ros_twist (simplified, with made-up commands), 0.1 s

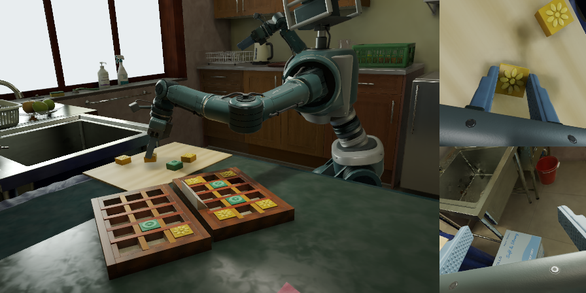R 402 -317 351, 84 16 -51, 12 -99 -11, 110. L 532 406 53, 33 13 -93, 38 -92 1, 36. Base. Camera -9 1340 391, 30 -91 -30, -95 -30 -4

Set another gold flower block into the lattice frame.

right_twist: {linear: {x: 0.000, y: 0.000, z: 0.000}, angular: {x: 0.00, y: 0.00, z: 0.00}}
right_gripper: {position: 0.110}
left_twist: {linear: {x: -0.027, y: 0.118, z: 0.126}, angular: {x: -0.01, y: -0.02, z: 0.17}}
left_gripper: {position: 0.000}
cmd_vel: {linear: {x: 0.000, y: 0.000}, angular: {z: 0.00}}
